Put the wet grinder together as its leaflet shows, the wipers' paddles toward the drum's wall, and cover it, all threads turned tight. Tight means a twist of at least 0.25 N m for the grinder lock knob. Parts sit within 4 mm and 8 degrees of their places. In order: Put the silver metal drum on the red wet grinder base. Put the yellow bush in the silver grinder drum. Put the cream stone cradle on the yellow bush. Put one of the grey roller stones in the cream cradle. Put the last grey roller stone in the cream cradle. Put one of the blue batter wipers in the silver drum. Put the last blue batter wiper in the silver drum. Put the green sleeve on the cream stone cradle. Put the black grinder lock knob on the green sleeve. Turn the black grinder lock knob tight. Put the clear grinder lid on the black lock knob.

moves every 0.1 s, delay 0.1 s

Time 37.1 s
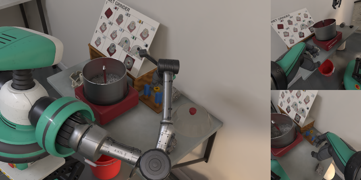C542 R514692472464593508544509589022t515528624i524566626m507566625r490540566l478539560e511687372 L372715532530591471407521469022t515472624i524435625m507435626r490460566l479461559e284663478

hold
hold
R501500501t500499500
R502504506t500494500i500506500m500506500
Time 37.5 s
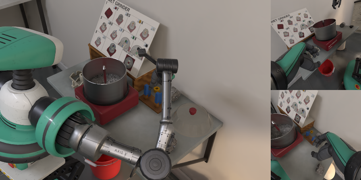C542 R514692472464593508545509589022t515528624i524566626m507566625r490540566l478539560e511687373 L372715532530591471407521469022t515472624i524435625m507435626r490460566l479461559e284663478

R503510513t500488500i500512500m500512500
R504517522500499500500
R507523531
R509528539500498500500
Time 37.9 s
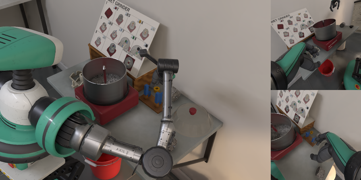C542 R516698480464593508544509589045t515517624i524577626m507577626r490540566l478539560e513693381 L372715532530591471407521469022t515472624i524435625m507435626r490460566l479461559e284663478

R510531543t500499500
R510532546501498499500
R510532547501498499500
R511531547501498499500
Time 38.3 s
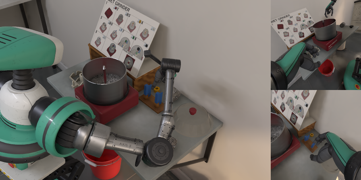C542 R519709496464593507541509591047t515516624i524578626m507578626r490540566l478539560e513699394 L372715532530591471407521469022t515472624i524435625m507435626r490460566l479461559e284663478

R511531547501498499500
R511532547501498498500
R511532546
R511533545500499499500
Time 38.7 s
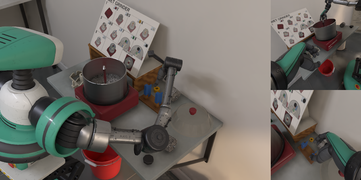C542 R524722515464593506538509592047t515516624i524578626m507578626r490540566l478539560e511704411 L372715532530591471407521469022t515472624i524435625m507435626r490460566l479461559e284663478

R511534544500498499500
R509535541
R508534536501499499500
R507530528
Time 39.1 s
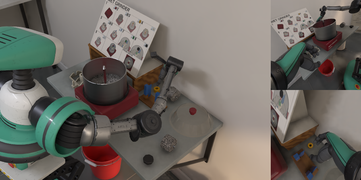C542 R528736532464593504535510593047t515516624i524578626m507578626r490540566l478539560e505704430 L372715532530591471407521469022t515472624i524435625m507435626r490460566l479461559e284663478

R506526520
R504519511501500498500
R503513506
R502507502
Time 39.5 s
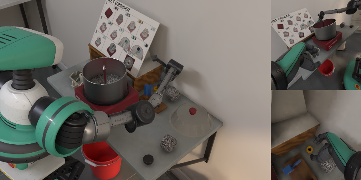C542 R529746540465594504534509593047t515516624i524578626m507578626r490540566l478539560e499702441 L372715532530591471407521469022t515472624i524435625m507435626r490460566l479461559e284663478

R501503501
hold
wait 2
R498504500
R496508501
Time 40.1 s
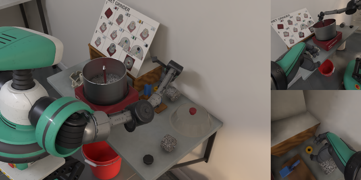C542 R530747540465594504535508593047t515516624i524578626m507578626r490540566l478539560e499703441 L372715532530591471407521469022t515472624i524435625m507435626r490460566l479461559e284663478

R494513502
R493516502
R493518502
R494518502t500503500i500496500m500497500
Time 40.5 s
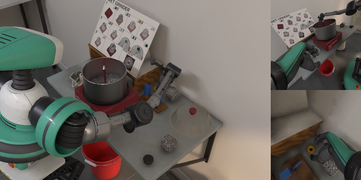C542 R527753541465594504535509593047t515516624i524578626m507578626r490540566l478539560e497705442 L372715532530591471407521469022t515472624i524435625m507435626r490460566l479461559e284663478

R495515502t500505500i500494500m500495500
R496511502t500505500i500494500m500495500
R498506501t500504500i500494500m500494500
Rt500504500i500494500m500495500
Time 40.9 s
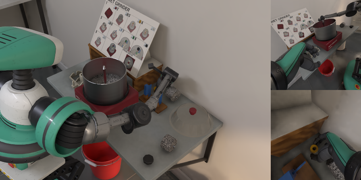C542 R525759542465594504535508593036t515521624i524571626m507572625r490540566l478539560e496707443 L372715532530591471407521469022t515472624i524435625m507435626r490460566l479461559e284663478

Rt500504500i500494500m500495500
R500501499t500504500i500494500m499495500
Rt500499500i500498500m499495500
Rt500503499i499497499m500499499
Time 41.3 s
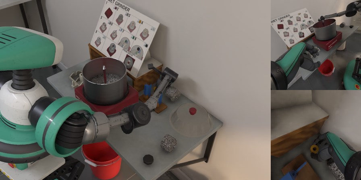C542 R525759542465594505535508593029t515523625i524566626m506567626r490540566l478539560e496707443 L372715532530591471407521469022t515472624i524435625m507435626r490460566l479461559e284663478

Rt501512498i499494498m500497499r500500498l501501498
Rt502519495i498491497m500494497r500500497
Rt502520495i498490497m500493497r500500497l501501497
Ri498489497m499492497r500500497
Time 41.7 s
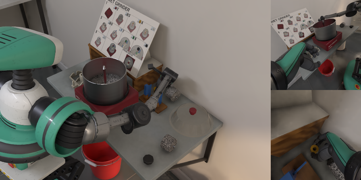C542 R525759542465594504535508593026t515525624i524565626m506566624r490540563l479540557e496707442 L372715532530591471407521469022t515472624i524435625m507435626r490460566l479461559e284663478

Rt501513497i499491498m500495499r500500497l500500498
Rr500500497l500500498
Rt502515496m500494498r500500497l500500498
Rt502517496i498490497r500501497l500501498
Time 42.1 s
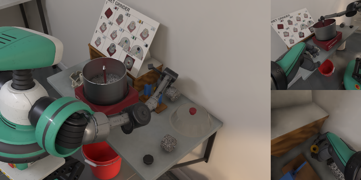C542 R525759542465594504535508593026t515525624i524565626m507566625r490540560l479540555e496707442 L372715532530591471407521469022t515472624i524435625m507435626r490460566l479461559e284663478

R500499500t501513497i498491497m500495498r500501497l500501498
R500493500l500501498
R500484500m500495499r500501498l500501498e507496495
R499470498500501500500e511494491
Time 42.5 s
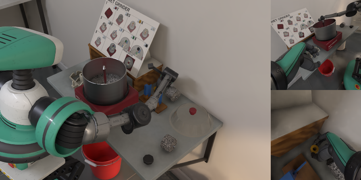C542 R525756542466594504535508593026t514524624i524565626m507566625r490541557l478541552e497706442 L372715532530591471407521469022t515472624i524435625m507435626r490460566l479461559e284663478

R497460496500502501500e513493488
R494450495500503501500t502514497r499502499
R491447492500503500500t502516496i499490497m499494497
R488445490500503500500t503518495i499489497m499493497
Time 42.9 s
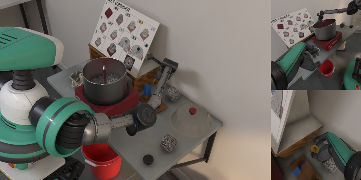C542 R523738540465594506539508592026t514525624i524565626m506566625r490543556l478542551e502703436 L372715532530591471407521469022t515472624i524435625m507435626r490460566l479461559e284663477

R486445488500504500500t503519495
R481447485500504501500
R477449483500504501500
R472454481499504501500
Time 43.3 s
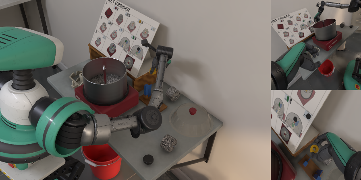C542 R516716534466594509544508589025t515525624i525565626m506566625r490543556l478542551e507700430 L372715532530591471407521469022t515472624i524435625m507435626r490460566l479461559e284663477

R467456480499505500500e508489489
R462461479499505500500
R458466479500504501500
R454472480500504501500
